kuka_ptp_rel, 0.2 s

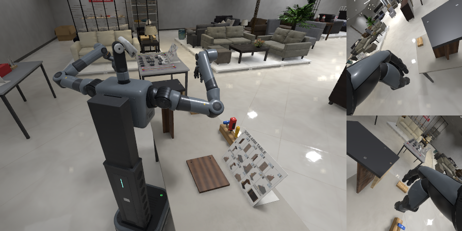R joints 19 70 19 120 91 -94 1, 494 -340 1298, 1 1 -100, 81 58 1, 64, tips 17 7 123, 27 87 124, 6 87 124, -16 87 121. L joints 5 90 22 120 105 -76 -1, 490 339 1292, -1 0 -100, -82 57 1, 10, tips 17 -34 123, 25 -60 125, 6 -60 125, -14 -61 121. Torso joints 793. Base. Camera -735 -540 1799, 79 26 -56, 30 -95 -1

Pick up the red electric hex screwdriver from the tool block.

R: PTP_REL {A1 -1.49, A2 -0.26, A3 0.34, A4 0.21, A5 -1.64, A6 0.73, A7 0.77}
L: PTP_REL {A1 -0.10, A2 -0.08, A3 0.18, A4 0.03, A5 -0.02, A6 -0.10, A7 0.00}
L: GRIP(10.4)
